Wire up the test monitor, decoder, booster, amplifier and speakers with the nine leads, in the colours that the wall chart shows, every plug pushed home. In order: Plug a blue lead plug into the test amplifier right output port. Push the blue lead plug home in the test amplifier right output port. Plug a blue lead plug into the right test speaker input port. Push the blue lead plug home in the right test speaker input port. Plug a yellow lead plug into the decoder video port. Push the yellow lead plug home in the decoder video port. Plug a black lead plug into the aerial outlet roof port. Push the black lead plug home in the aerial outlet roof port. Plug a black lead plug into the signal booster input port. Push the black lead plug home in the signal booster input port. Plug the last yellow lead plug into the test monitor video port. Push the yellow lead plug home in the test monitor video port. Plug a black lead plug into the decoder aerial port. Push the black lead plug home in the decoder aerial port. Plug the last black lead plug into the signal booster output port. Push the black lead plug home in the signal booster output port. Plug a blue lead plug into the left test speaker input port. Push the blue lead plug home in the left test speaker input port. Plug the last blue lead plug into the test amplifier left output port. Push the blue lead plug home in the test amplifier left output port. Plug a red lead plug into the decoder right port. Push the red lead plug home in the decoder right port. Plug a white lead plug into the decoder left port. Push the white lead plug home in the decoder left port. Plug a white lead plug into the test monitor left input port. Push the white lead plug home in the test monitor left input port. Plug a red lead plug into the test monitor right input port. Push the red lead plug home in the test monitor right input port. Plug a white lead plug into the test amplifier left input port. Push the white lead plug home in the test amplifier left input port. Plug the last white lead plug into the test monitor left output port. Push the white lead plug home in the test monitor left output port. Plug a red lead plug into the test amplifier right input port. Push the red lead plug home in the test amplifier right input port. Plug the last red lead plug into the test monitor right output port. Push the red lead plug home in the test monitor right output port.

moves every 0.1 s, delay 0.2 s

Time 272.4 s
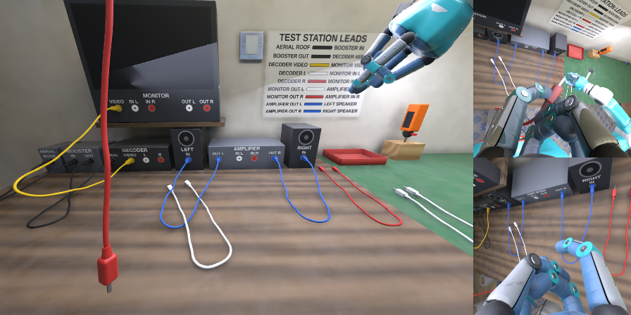C520 R562494330455575549551566445000t500517596i515500623m500484569r485500623e639454255 L493405302534576555540435565000t500483596i510500622m500517568r490500622e421411265 E500520

hold
hold
hold
hold
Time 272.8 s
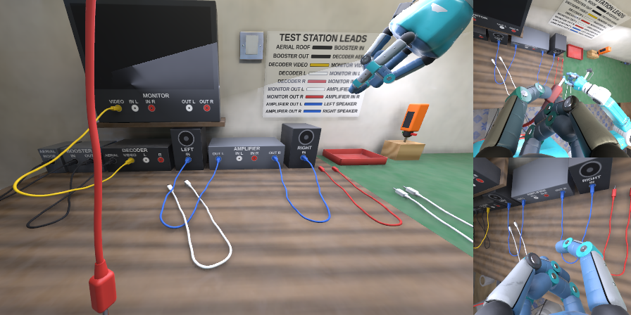C520 R562494330455575549551566445000t500517596i515500623m500484569r485500623e639454255 L493404302534576555540435565000t500483596i510500622m500516569r490500622e422411265 E500520

hold
hold
hold
hold
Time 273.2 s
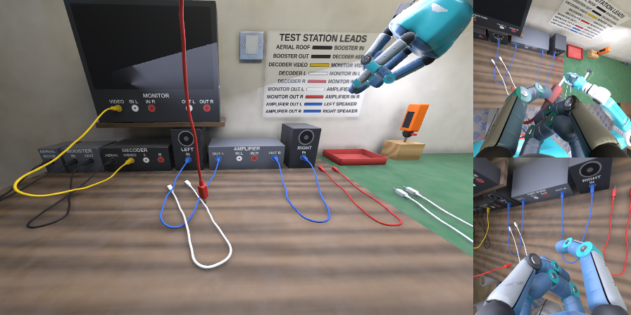C520 R562494330455575549551566445000t500517596i515500623m500484569r485500623e639454255 L493404302534576555540435565000t500483596i510500622m500517568r490500622e421411265 E500520

hold
hold
hold
hold
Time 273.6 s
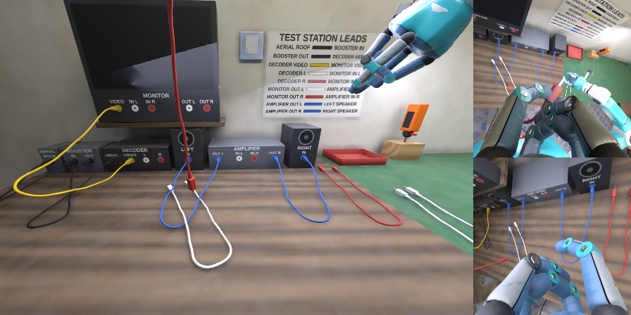C520 R562494330455575549551566445000t500517597i515500623m500484568r485500623e639454255 L493404302534576555540435565000t500483596i510500622m500516569r490500622e421411265 E500520

hold
hold
hold
hold
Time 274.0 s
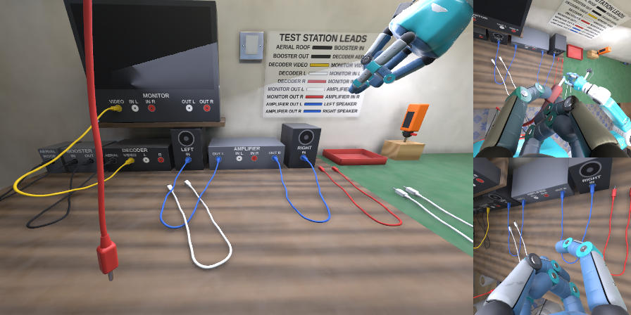C520 R562494330455575549551566445000t500517596i515500623m500484569r485500623e639454255 L493404302534576555540435565000t500483596i510500622m500516569r490500622e421411265 E500520

hold
hold
hold
hold
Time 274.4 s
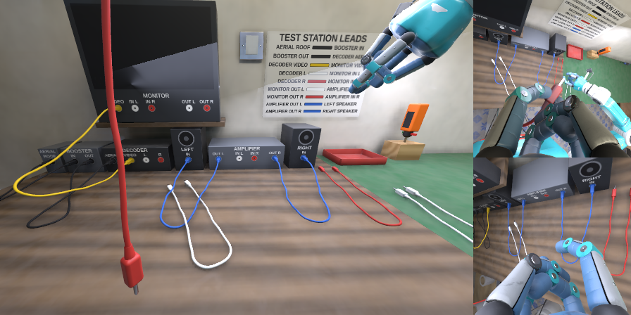C520 R562494330455575549551566445000t500518596i515500623m500484569r485500623e639454255 L493404302534576555540435565000t500483596i510500622m500517568r490500622e421411265 E500520

hold
hold
hold
hold
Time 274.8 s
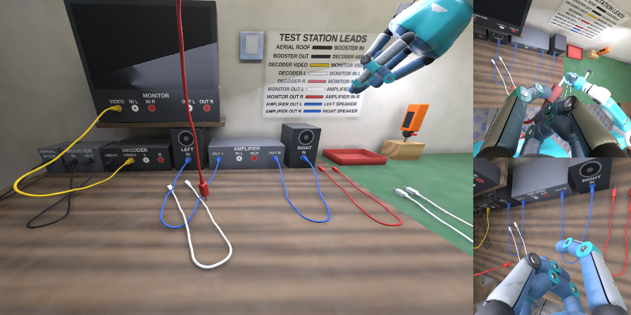C520 R562494330455575549551566445000t500517596i515500623m500484569r485500623e639454255 L493404302534576555540435565000t500483596i510500622m500516569r490500622e421411265 E500520

hold
hold
hold
hold
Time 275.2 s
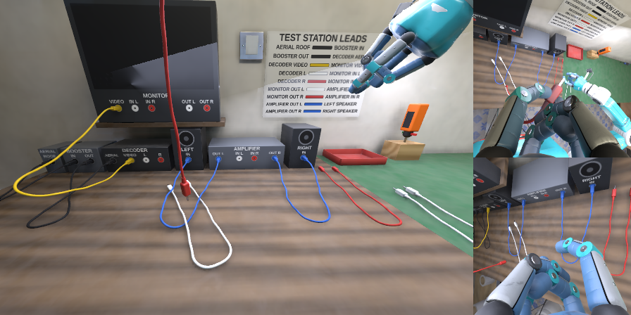C520 R562494330455575549551566445000t500517596i515500623m500484569r485500623e639454255 L493404302534576555540435565000t500483596i510500622m500517568r490500622e421411265 E500520

hold
hold
hold
hold
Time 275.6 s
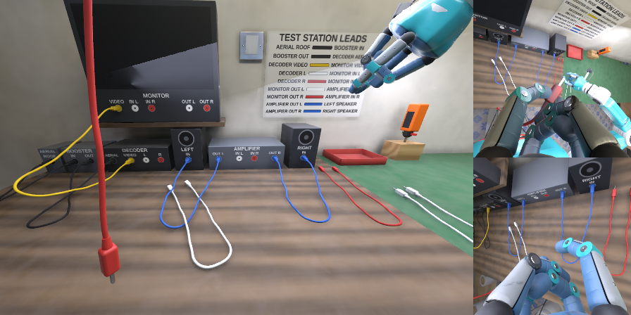C520 R562494330455575549551566445000t500517597i515500623m500484568r485500623e639454255 L493404302534576555540435565000t500483596i510500622m500516569r490500622e421411265 E500520

hold
hold
hold
hold
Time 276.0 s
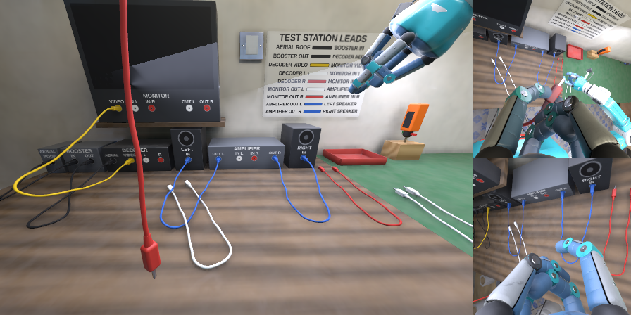C520 R562494330455575549551566445000t500517596i515500623m500484569r485500623e639454255 L493404302534576555540435565000t500483596i510500622m500516569r490500622e421411265 E500520

hold
hold
hold
hold
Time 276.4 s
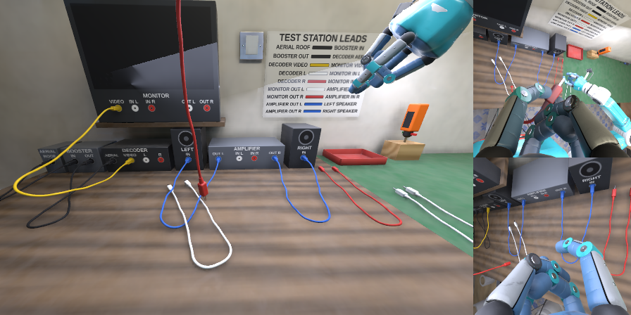C520 R562494330455575549551566445000t500518596i515500623m500484569r485500623e639454255 L493404302534576555540435565000t500483596i510500622m500517568r490500622e421411265 E500520

hold
hold
hold
hold
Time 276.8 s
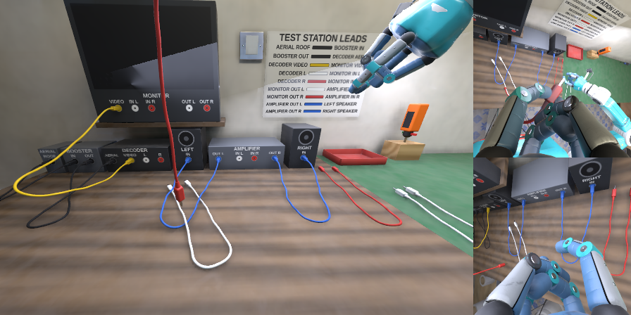C520 R562494330455575549551566445000t500517596i515500623m500484569r485500623e639454255 L493404302534576555540435565000t500483596i510500622m500516569r490500622e421411265 E500520

hold
hold
hold
hold
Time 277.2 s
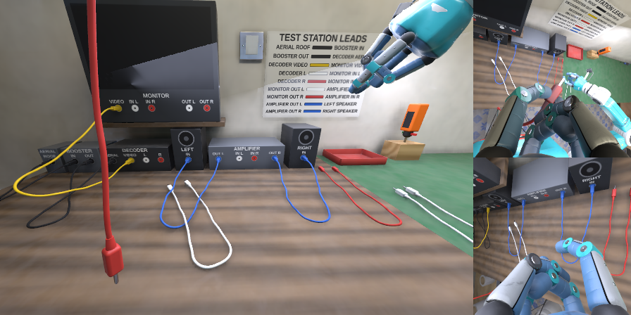C520 R562494330455575549551566445000t500517596i515500623m500484569r485500623e639454255 L493404302534576555540435565000t500483596i510500622m500517568r490500622e421411265 E500520

hold
hold
hold
hold
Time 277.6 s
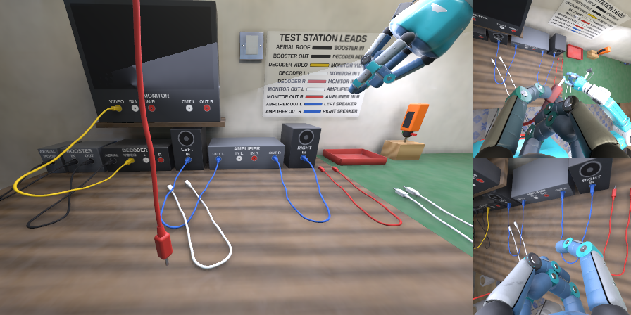C520 R562494330455575549551566445000t500517597i515500623m500484568r485500623e639454255 L493404302534576555540435565000t500483596i510500622m500516569r490500622e421411265 E500520

hold
hold
hold
hold
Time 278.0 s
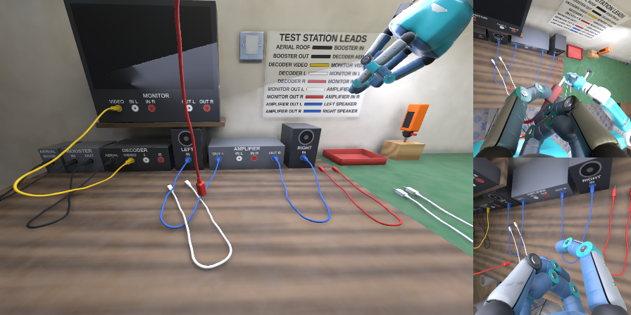C520 R562494330455575549551566445000t500517596i515500623m500484569r485500623e639454255 L493404302534576555540435565000t500483596i510500622m500516569r490500622e421411265 E500520

hold
hold
hold
hold
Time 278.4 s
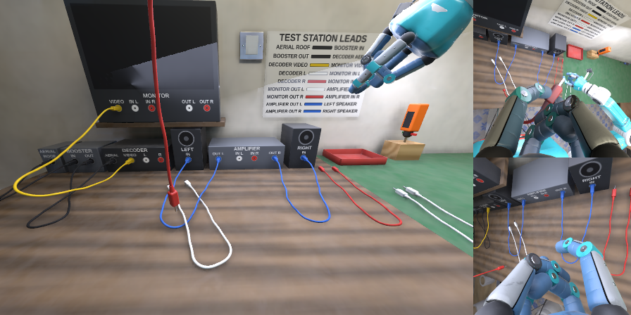C520 R562494330455575549551566445000t500518596i515500623m500484569r485500623e639454255 L493404302534576555540435565000t500483596i510500622m500517568r490500622e421411265 E500520

hold
hold
hold
hold
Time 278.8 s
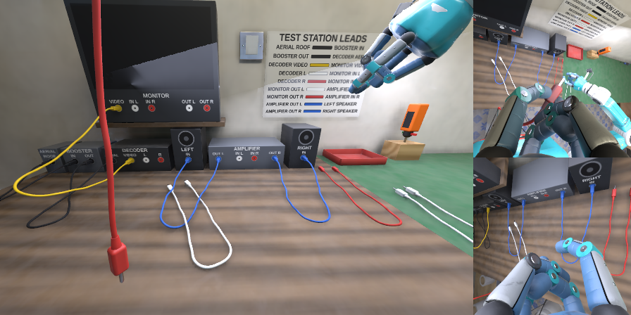C520 R562494330455575549551566445000t500517596i515500623m500484569r485500623e639454255 L493404302534576555540435565000t500483596i510500622m500516569r490500622e421411265 E500520

hold
hold
hold
hold
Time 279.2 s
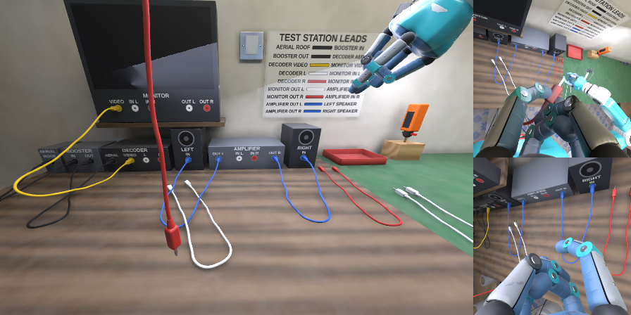C520 R562494330455575549551566445000t500517596i515500623m500484569r485500623e639454255 L493404302534576555540435565000t500483596i510500622m500517568r490500622e421411265 E500520

hold
hold
hold
hold
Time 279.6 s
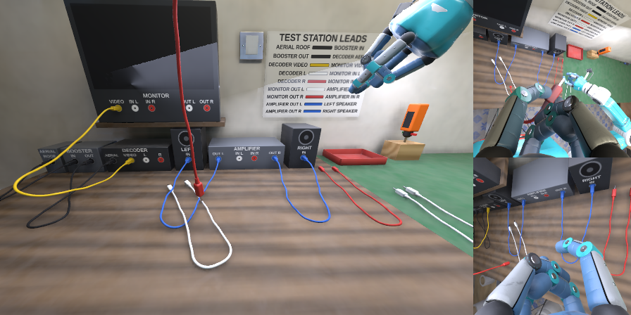C520 R562494330455575549551566445000t500518596i515500623m500484568r485500623e639454255 L493404302534576555540435565000t500483596i510500622m500516569r490500622e421411265 E500520

hold
hold
hold
hold
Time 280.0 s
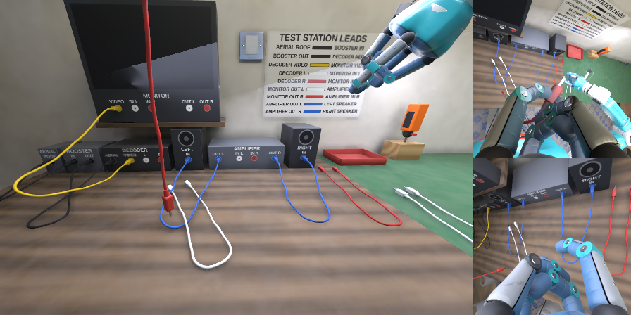C520 R562494330455575549551566445000t500517596i515500623m500484569r485500623e639454255 L493404302534576555540435565000t500483596i510500622m500516568r490500622e421411265 E500520

hold
hold
hold
hold
